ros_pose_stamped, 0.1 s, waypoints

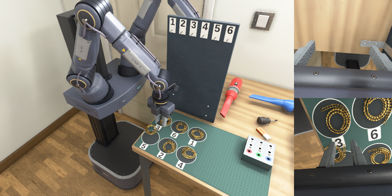R 438 -138 904, 0 0 -100, 99 -17 0, 30. L 462 172 981, 0 0 -100, 0 -100 0, 110. Base. Camera 720 -632 1521, -44 63 -64, 84 54 -5
right_pose: {position: {x: 0.4385, y: -0.1384, z: 0.9037}, orientation: {x: 0.765, y: 0.645, z: 0.000, w: 0.001}}
right_gripper: {position: 0.0295}
left_pose: {position: {x: 0.4617, y: 0.1715, z: 0.9814}, orientation: {x: -1.000, y: 0.000, z: 0.001, w: 0.000}}
left_gripper: {position: 0.1100}
base: {forward: 0.0000, left: 0.0000, turn_left: 0.000}

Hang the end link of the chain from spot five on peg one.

right_pose: {position: {x: 0.4385, y: -0.1384, z: 0.8897}, orientation: {x: 0.760, y: 0.650, z: 0.000, w: 0.001}}
right_gripper: {position: 0.0093}
left_pose: {position: {x: 0.4613, y: 0.1718, z: 0.9821}, orientation: {x: -1.000, y: 0.000, z: 0.001, w: 0.000}}
base: {forward: -0.0003, left: 0.0001, turn_left: 0.000}
